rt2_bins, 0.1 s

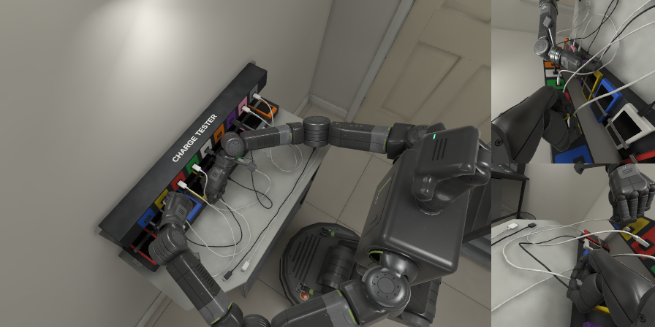R 559 125 53, -7 22 -97, 22 95 20, 0, tips 17 40 107, 19 53 109, 7 45 63, -10 43 56, -22 42 51. L 640 249 181, 70 -8 -71, 12 99 0, 0, tips 18 -36 105, 19 -55 107, 7 -43 74, -10 -41 65, -21 -39 59. Base. Camera 280 423 1049, 22 -42 -88, -89 -45 -1

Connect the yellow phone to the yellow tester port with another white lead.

0 128 128 128 128 128 128 255 128 128 128 128 128 128 128 128 128 128 128 128 128 128 128 129 127 128 128 128 128 255 129 124 126 129 132 126 129 128 127 128 128 126 127 128 127 128 128 128
